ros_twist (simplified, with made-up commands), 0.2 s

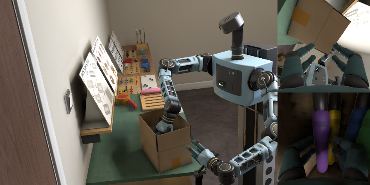R 569 -23 877, 44 -6 -90, -89 13 -44, 47, tips 19 -32 130, 19 32 131, -19 32 131, -19 -32 131. L 517 217 953, -2 -100 0, 50 -1 87, 44, tips 18 30 131, 19 -30 131, -19 -30 131, -19 30 131. Base. Camera 1245 1256 1756, -39 -84 -37, -88 46 -11

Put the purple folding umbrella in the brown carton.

right_twist: {linear: {x: -0.002, y: -0.001, z: 0.005}, angular: {x: 0.00, y: 0.00, z: 0.00}}
right_gripper: {position: 0.050}
right_thumb: {thumb_x: 0.000, thumb_y: 0.007, thumb_z: 0.001}
right_index: {index_x: 0.000, index_y: -0.004, index_z: 0.005}
right_middle: {middle_x: 0.000, middle_y: -0.004, middle_z: 0.005}
right_ring: {ring_x: 0.000, ring_y: 0.004, ring_z: 0.001}
left_twist: {linear: {x: 0.000, y: 0.000, z: 0.000}, angular: {x: 0.00, y: 0.00, z: 0.00}}
left_gripper: {position: 0.044}
left_thumb: {thumb_x: 0.000, thumb_y: 0.000, thumb_z: 0.000}
left_index: {index_x: 0.000, index_y: 0.000, index_z: 0.000}
left_middle: {middle_x: 0.000, middle_y: 0.000, middle_z: 0.000}
left_ring: {ring_x: 0.000, ring_y: 0.000, ring_z: 0.000}
cmd_vel: {linear: {x: 0.000, y: 0.000}, angular: {z: 0.00}}
